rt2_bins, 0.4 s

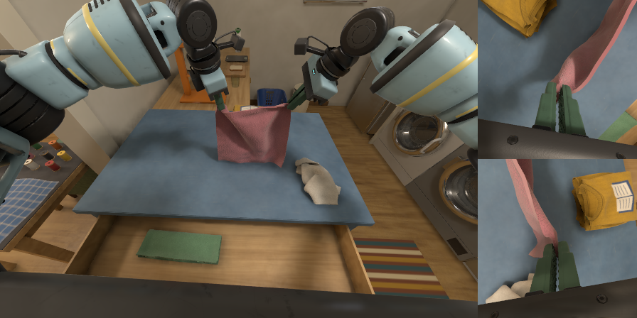R 630 -129 1086, 30 40 -87, 94 2 33, 5. L 611 81 1090, 31 -12 -94, -88 -41 -23, 6. Base. Head 3 48. Camera 182 4 1334, 67 3 -74, 5 -100 0

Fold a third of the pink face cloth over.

0 144 131 146 132 116 127 255 151 135 150 141 107 81 238 128 128 128 128 128
